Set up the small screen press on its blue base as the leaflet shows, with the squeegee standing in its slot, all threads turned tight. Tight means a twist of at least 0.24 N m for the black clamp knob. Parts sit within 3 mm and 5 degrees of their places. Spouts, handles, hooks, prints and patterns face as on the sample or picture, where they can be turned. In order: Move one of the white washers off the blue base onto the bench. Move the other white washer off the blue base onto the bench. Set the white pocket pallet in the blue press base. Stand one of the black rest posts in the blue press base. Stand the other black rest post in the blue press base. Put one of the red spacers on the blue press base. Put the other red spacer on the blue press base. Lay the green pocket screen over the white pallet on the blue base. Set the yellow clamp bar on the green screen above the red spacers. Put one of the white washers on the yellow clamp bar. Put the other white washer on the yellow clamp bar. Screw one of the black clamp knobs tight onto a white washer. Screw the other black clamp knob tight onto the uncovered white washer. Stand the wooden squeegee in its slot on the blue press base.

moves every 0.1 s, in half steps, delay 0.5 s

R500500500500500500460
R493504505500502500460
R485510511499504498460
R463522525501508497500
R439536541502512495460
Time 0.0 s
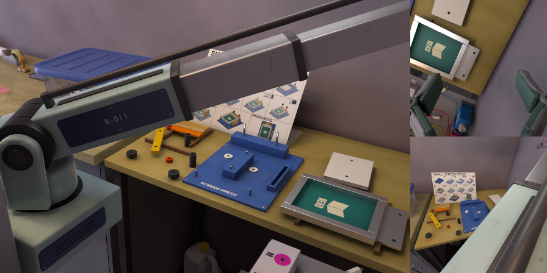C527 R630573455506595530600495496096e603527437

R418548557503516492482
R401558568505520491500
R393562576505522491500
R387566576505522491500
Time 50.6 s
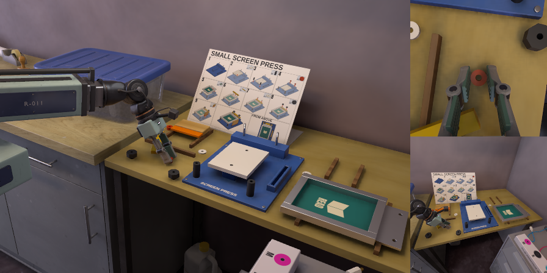C527 R475656522548586482466500406021e426604518

R503474501
R524454505500496500500
R551442509502494499500
R587438515504488498500
R612440518504484498500
R629448523504480498500
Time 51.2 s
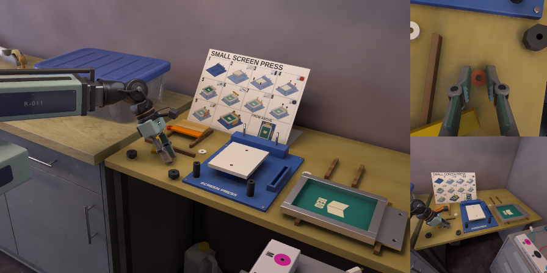C527 R475655522548586482466500406021e426603518

R638456522502478499500
R641462525500476500500
R643468524500476500500
R645472523499476498500
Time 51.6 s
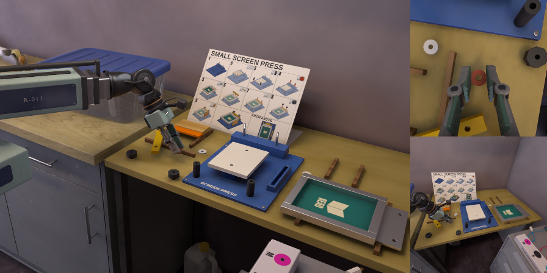C527 R485646524549586486470501405021e436596519

R645476523499474498500
R645478523497474499500
R644478526497472499500
R645478525499472498500
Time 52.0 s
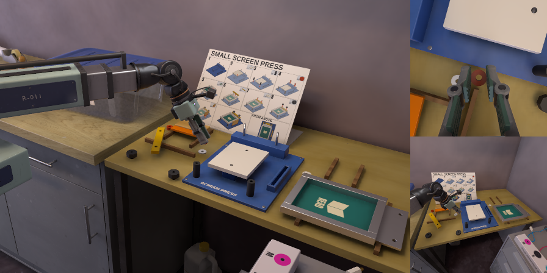C527 R507639528550586493482502402021e456591521

R643478524498472496500
R636480523498474496500
R623482519498476496500
R598484515498480496500
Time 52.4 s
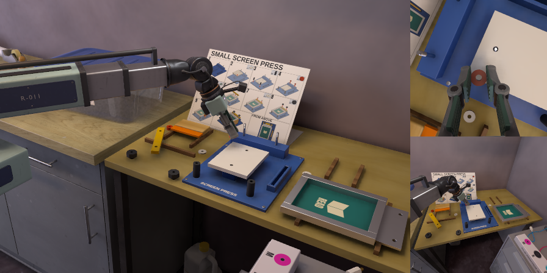C527 R530636531551586499496501400021e478588522

R569488510498486496500
R540494507499492498500
hold
hold
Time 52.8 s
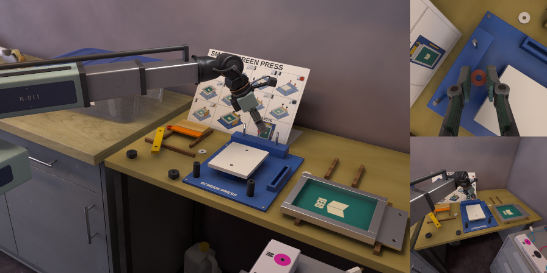C527 R549633535552585505509500400021e494586523

R500500500
hold
hold
R500506500
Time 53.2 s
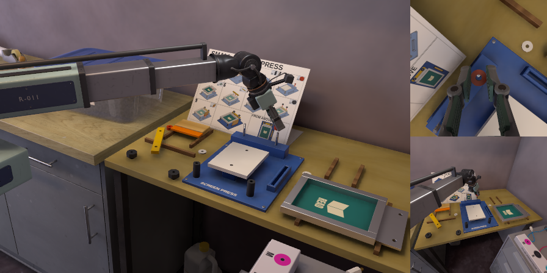C527 R560631537552585508517499401021e507584523

R500512500502500499500
R500522500
R499528498
R499532498
R500532500
R500530500
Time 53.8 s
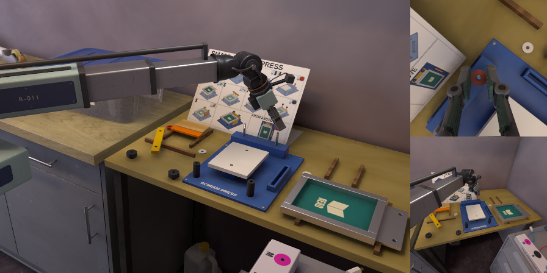C527 R560632537552585508517499401021e507585523

R500524500
hold
hold
R500502500
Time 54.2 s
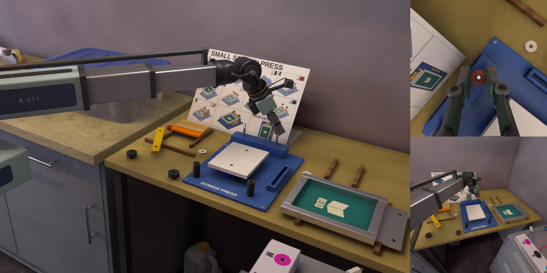C527 R560636536553585509517500401021e507589523

hold
hold
R500506500
R500512500
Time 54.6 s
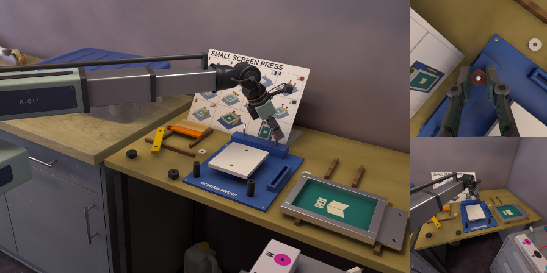C527 R560639536553584509517500401021e507592523

R500524500
R500530500
R500530500
R500526500
R500516500
hold
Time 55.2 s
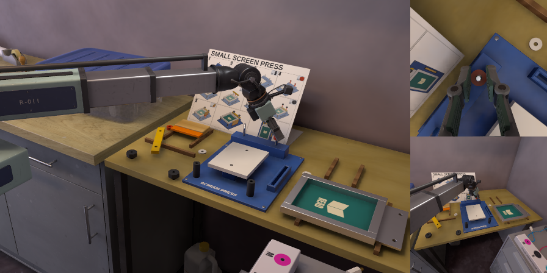C527 R560641536553585509517500401021e507593523

hold
hold
R500500500500500500510
hold
